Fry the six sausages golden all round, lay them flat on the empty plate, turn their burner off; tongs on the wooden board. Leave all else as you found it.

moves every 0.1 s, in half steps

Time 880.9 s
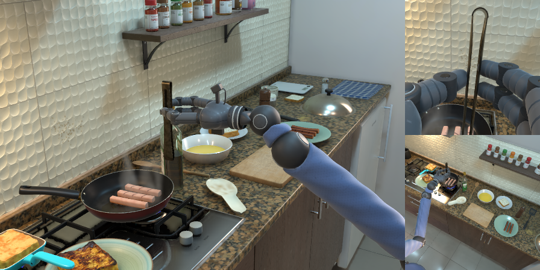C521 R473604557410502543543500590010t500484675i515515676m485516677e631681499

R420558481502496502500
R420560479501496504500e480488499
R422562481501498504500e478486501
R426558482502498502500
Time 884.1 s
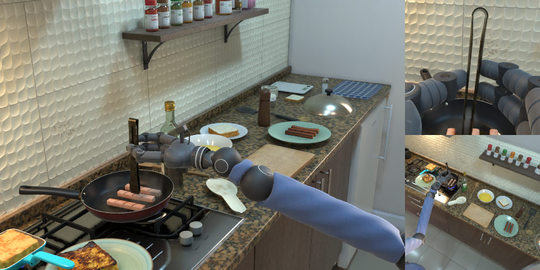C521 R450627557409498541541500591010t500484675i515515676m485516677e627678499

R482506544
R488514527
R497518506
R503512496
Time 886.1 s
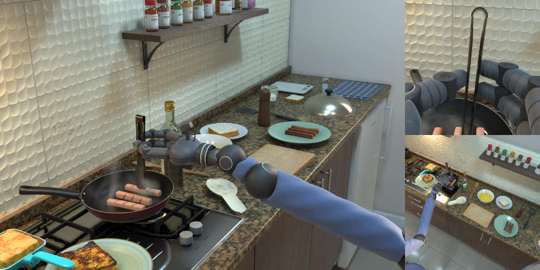C521 R456627563410498543543500590010t500484675i515515676m485515676e629679501

hold
hold
hold
R496498512
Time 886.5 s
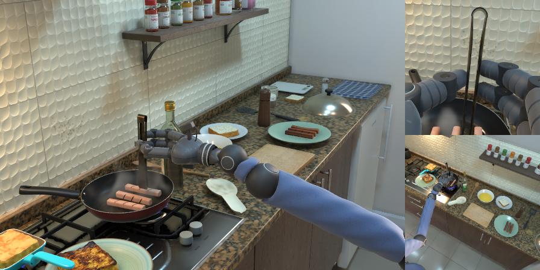C521 R456627563410497543544500590010t500483675i515515676m485515676e630680501

R494500525
R491504537
R489506539
R492512525
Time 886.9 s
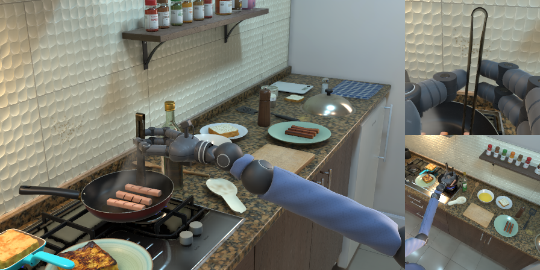C521 R453629571410497544544500590010t500483675i515515676m485515676e628678505

R499518506
R503514496t500520491m500486495
R501506494
R501504494500500498500e499498508
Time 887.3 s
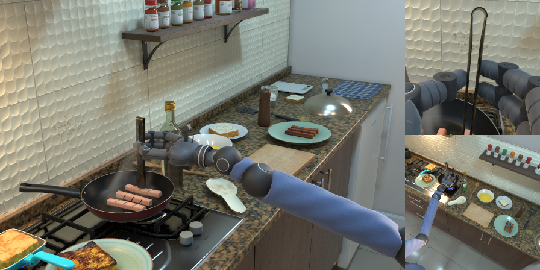C521 R453632571410497544544500590010t500484675i515515676m485516677e629678505

hold
R497500492
R494500487
R494502485
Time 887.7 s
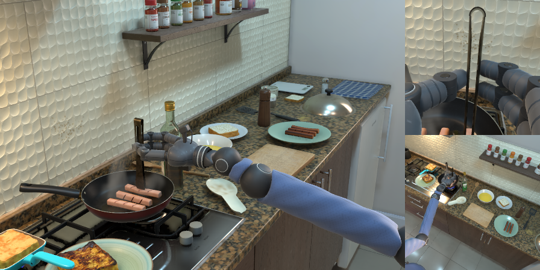C521 R452632570410498544544499590010t500484675i515515676m485516677e628678505

R494504483m500484494
R494504483
R494502483
R496490485
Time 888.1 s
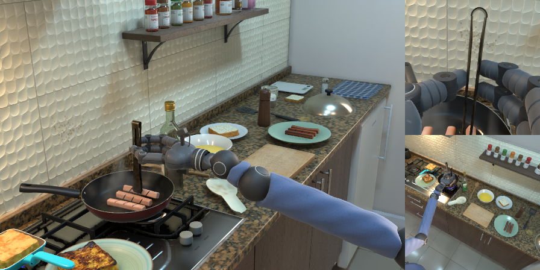C521 R451633567410498544544499590010t500483675i515515676m485516677e628678503

R499468490
R504448499
R507440505
R516450502e494494513
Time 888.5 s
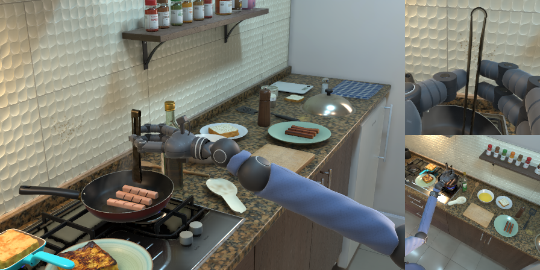C521 R452623567410498544544500590010t500483675i515515676m485516677e625676503

R529460496500500500500e507504511
R550456489498500498500
R567438481498498498500
R580428479499498496500
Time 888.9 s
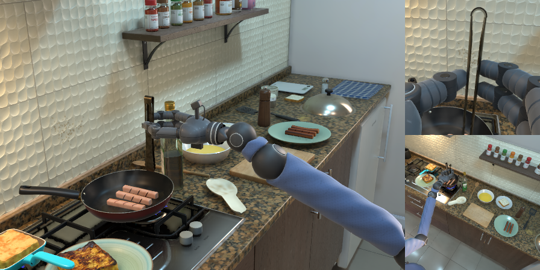C521 R461614565410500543543500590010t500483675i515515676m485516677e629679503

R584428479499500496500e520512501
R584424479499500496500e518510502
R582428479e512506502
R582428479498498498500e508504503
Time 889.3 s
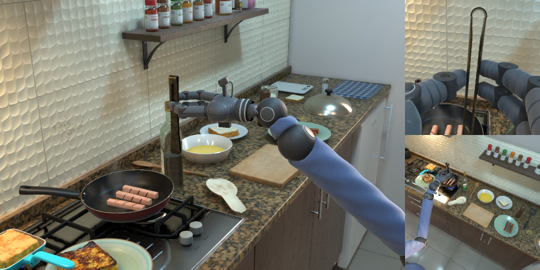C521 R481598561409503542542500591010t500483675i515515676m485516677e633681503

R575432480499498496500e503502505
R557446486e497498506
R536464489e495496505
R517484494498500500500e497498504
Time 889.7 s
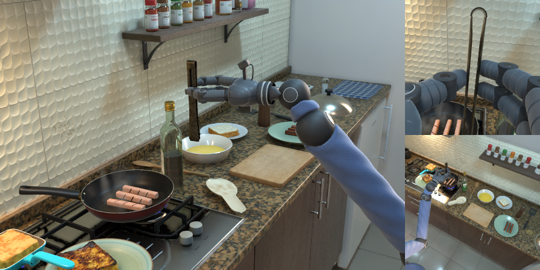C521 R492589558409505541541500591010t500483675i515515676m485516677e634682504

R505492497
R501496496
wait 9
Rt500520490i500483492
hold
hold
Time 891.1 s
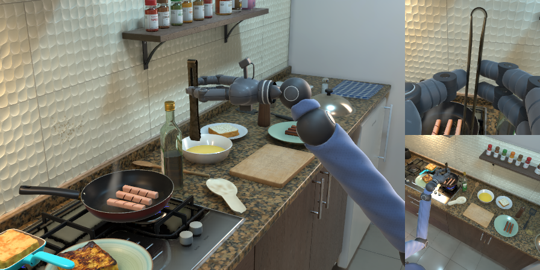C521 R492588558409506541541500591010t500484675i515515676m485516677e633681504

hold
hold
hold
hold
hold
hold
hold
hold
hold
hold
hold
hold
hold
hold
hold
hold
hold
hold
hold
hold
hold
hold
hold
hold
hold
hold
hold
hold
hold
hold
Ri500484493m500484493
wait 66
Ri500485494
hold
hold
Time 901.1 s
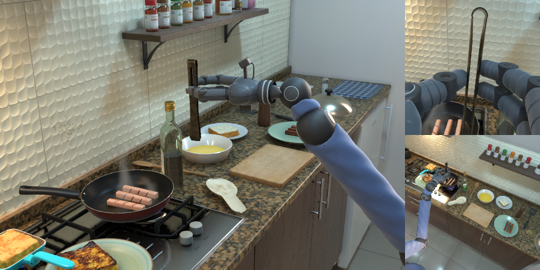C521 R492588558409506541541500591010t500484675i515515676m485516677e633681504

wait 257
Rm500483492
hold
hold
hold
hold
hold
hold
hold
hold
hold
hold
hold
hold
hold
hold
hold
hold
hold
hold
hold
hold
hold
hold
hold
hold
hold
hold
hold
hold
hold
hold
hold
hold
hold
hold
hold
hold
hold
hold
hold
hold
hold
hold
hold
hold
hold
hold
hold
hold
hold
hold
hold
hold
hold
hold
hold
hold
hold
hold
hold
hold
hold
hold
hold
hold
hold
hold
hold
hold
hold
hold
hold
hold
hold
Rt500521490m500484493
hold
hold
hold
hold
hold
hold
hold
hold
hold
hold
hold
hold
hold
hold
hold
hold
hold
hold
hold
hold
hold
hold
hold
hold
hold
hold
hold
hold
hold
hold
hold
hold
hold
hold
hold
hold
hold
hold
hold
hold
hold
hold
hold
hold
hold
hold
hold
hold
hold
hold
hold
hold
hold
hold
hold
hold
hold
hold
hold
hold
hold
hold
